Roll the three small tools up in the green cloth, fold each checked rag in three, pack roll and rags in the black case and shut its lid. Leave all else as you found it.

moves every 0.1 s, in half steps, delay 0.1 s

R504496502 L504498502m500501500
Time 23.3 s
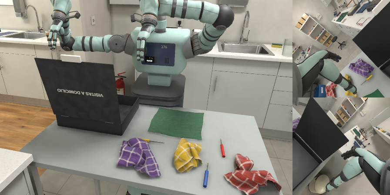C526 R394555514500600500480500402081t513490603i518589604m503590605e383567582 L494553462500600500520500598081t513510603i518411604m503410605e574520485

L504504500t500494501i500506501m500506500
L502516498t500489501i500511501m500512500
L502530496t500488501i500512501m500512500
L504542496t500488500i500511500m500512500
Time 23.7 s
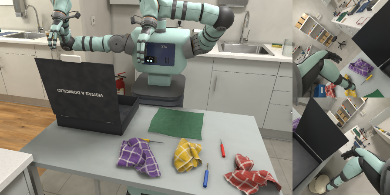C526 R394555514500600500480500402081t513490603i518589604m503590605e383567582 L494557462500600500520500598066t513500605i518422606m503421605e574522484

L504554494t500489500i500511500m500512500
L505566490t500488500i500510500m500512500
L503574488t500496500i500501500m500501500
L503578488t501483498i500509499m500505499
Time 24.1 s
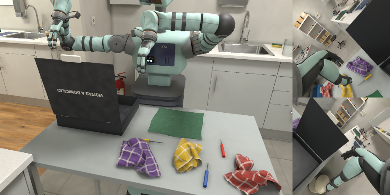C526 R394555514500600500480500402081t513490603i518589604m503590605e383567582 L494572459500600500520500598043t513488605i518433606m504433605e575529480

L505576488t500498500i500504500m500503500
Re500502500 L505574490t500498500m500502500e501556480
L503576490t499503500m500502500
L503576488m500501500
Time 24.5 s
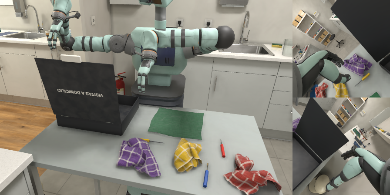C526 R394555514500600500480500402081t513490603i518589604m503590605e383567582 L495590456500600500520500598035t513483604i518437606m504436605e575541476

L505568490t500501500
L504556492
L502544496
L502532498
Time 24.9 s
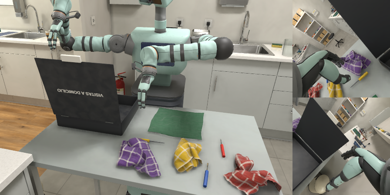C526 R394555514500600500480500402081t513490603i518589604m503590605e383567582 L495604454500600500520500598035t513484604i518437606m504437605e574550474

L504516498
L504504500
hold
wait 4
L504494502
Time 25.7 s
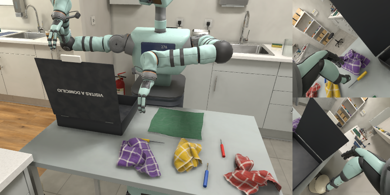C526 R394555514500600500480500402081t513490603i518589604m503590605e383567582 L495606454500600500520500598035t513484604i518437606m504437605e574551474

hold
hold
hold
L502508500t500495500i500506500m500505500
L500524500
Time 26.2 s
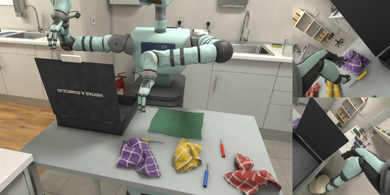C526 R394555514500600500480500402081t513490603i518589604m503590605e383567582 L495606454500600500520500598035t513484604i518437606m504437605e574552474

L498538498m500505500
L496550498t500497500i500504499m500501500
L494566498t501489498i500508498m500503499
L494576498t500499500i500502500m500501500
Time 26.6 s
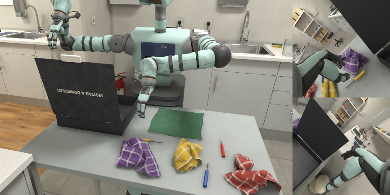C526 R394555514500600500480500402081t513490603i518589604m503590605e383567582 L494616453500600500520500598023t513479604i518444605m504442605e572560473

L494570498i500498500
L496558498i500496501
L498540498
L498528500
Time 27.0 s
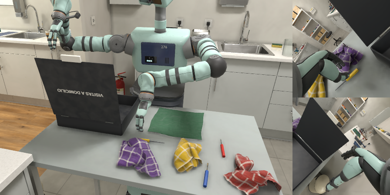C526 R394555514500600500480500402081t513490603i518589604m503590605e383567582 L492631452500600500520500598022t513478604i518444605m504443605e570569474

L500514502
hold
hold
hold
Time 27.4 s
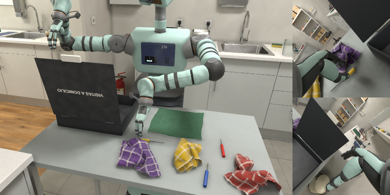C526 R394555514500600500480500402081t513490603i518589604m503590605e383567582 L492634452500600500520500598023t513478604i518443606m504443605e569571474

L504500500
L504504500
L502506502
L502510502
L502514500
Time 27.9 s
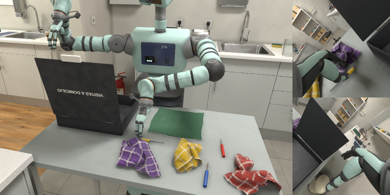C526 R394555514500600500480500402081t513490603i518589604m503590605e383567582 L492636452500600500520500598023t513478604i518443606m504443605e569572474

L502516500500500502500
L502518500
L502518500
L504514500
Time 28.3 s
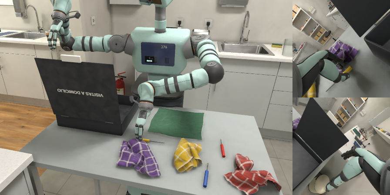C526 R394555514500600500480500402081t513490603i518589604m503590605e383567582 L492641451500600500520500598023t513478604i518443606m504443605e569575475

L504510500
L502508502
L502506502
hold
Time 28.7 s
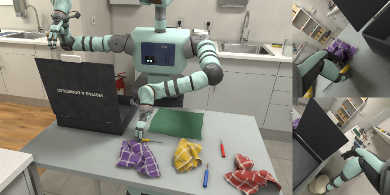C526 R394555514500600500480500402081t513490603i518589604m503590605e383567582 L492643451500600500520500598023t513478604i518443605m504443605e569577475

hold
hold
L502498502t500495500i500505500m500505500
hold
L502498502t500495500i500506500m500505500
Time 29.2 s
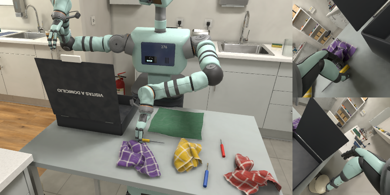C526 R394555514500600500480500402081t513490603i518589604m503590605e383567582 L492643451499600500520500598019t513476604i518445606m504445605e569577475

Lt500496500i500506500m500505500
Lt500496500i500507500m500505500
Lt500501500i500507499m500505500
Lt500496499i500505498m500502499
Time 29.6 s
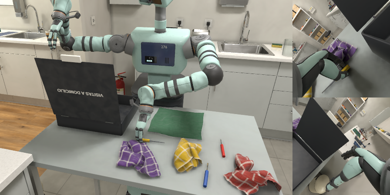C526 R394555514500600500480500402081t513490603i518589604m503590605e383567582 L492643451499600500520500598011t513473605i518450606m504450606e569577475

Lt501489497i499508497m500503498
Lt501483495i499510496m500504498
hold
hold
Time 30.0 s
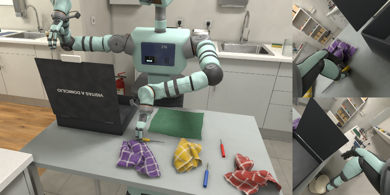C526 R394555515500600500480500402081t513490603i518589604m503590605e383567582 L492643451500600500520500598008t513473605i518452605m503452605e569577475

L502488502
L504478502
L504468502
L508462504
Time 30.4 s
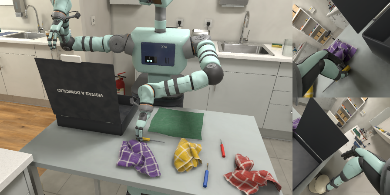C526 R394555514500600500480500402081t513490603i518589604m503590605e383567582 L492641451500600500520500598003t513469604i517455605m503453605e570575475

L521466515m500502499
L535474526500502500500i500505498
L546484533t501502502i500501501m500502501
L552492537500502500500e542486500
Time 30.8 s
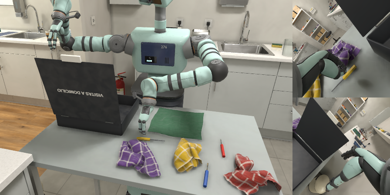C526 R394555514500600500480500402081t513490603i518589604m503590605e383567582 L497634455499600500521500598000t512464602i518457604m504455604e577571474

L554496539500504500500t500500502m500502502
L554496539t500498500i500501500m500499500
L550496535t501494498i500504499m500501499
L529496520t502489496i499509497m500504498
